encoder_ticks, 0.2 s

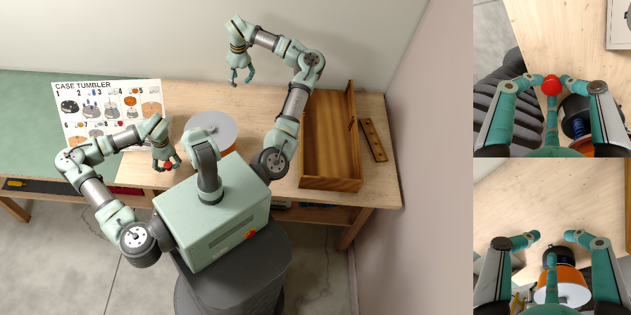R joints 121 60 -109 91 -117 121 -6, 481 -414 220, 0 0 -100, -99 12 0, 44, tips 0 -30 147, 26 15 147, -26 15 146. L joints 88 13 -89 113 -128 112 43, 390 -12 72, 0 0 -100, 94 -35 0, 30, tips 0 23 146, 21 -12 146, -19 -11 146. Torso joints 343. Base. Camera -389 191 1238, 46 -31 -83, -58 -82 -2
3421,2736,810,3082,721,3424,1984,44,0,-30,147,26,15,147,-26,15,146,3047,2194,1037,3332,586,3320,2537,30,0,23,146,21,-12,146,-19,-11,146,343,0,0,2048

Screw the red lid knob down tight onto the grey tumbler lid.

3421,2736,810,3082,721,3424,1985,45,0,-30,147,26,15,147,-27,15,146,3126,2191,1087,3319,658,3369,2514,15,0,11,142,8,-4,140,-6,-3,140,343,0,0,2048
